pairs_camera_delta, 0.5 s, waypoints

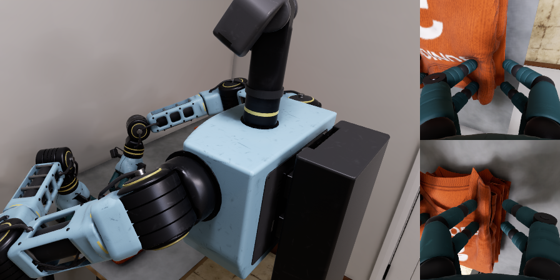R -261 172 1116, -23 94 24, 55 -8 83, 33, tips 18 -24 131, 19 24 131, -19 24 131, -19 -24 131. L -351 222 1005, 8 77 63, -59 55 -59, 33, tips 19 24 131, 19 -25 131, -19 -24 131, -19 24 131. Base. Camera 747, 8 -89 -45

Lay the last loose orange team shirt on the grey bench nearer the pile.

R: position x=+3 y=-2 z=+2 rotation rx=+1.0 ry=+0.3 rz=-0.4 grip=+5 thumb thumb_x=+0 thumb_y=-2 thumb_z=+0 index index_x=+0 index_y=+3 index_z=+0 middle middle_x=+0 middle_y=+3 middle_z=+0 ring ring_x=+0 ring_y=-3 ring_z=+0 | L: position x=-2 y=+1 z=-4 rotation rx=-1.1 ry=-0.3 rz=+0.3 grip=+5 thumb thumb_x=+0 thumb_y=+2 thumb_z=+0 index index_x=+0 index_y=-3 index_z=+0 middle middle_x=+0 middle_y=-2 middle_z=+0 ring ring_x=+0 ring_y=+3 ring_z=+0 | base forward=+0 left=+0 turn_left=+0.0
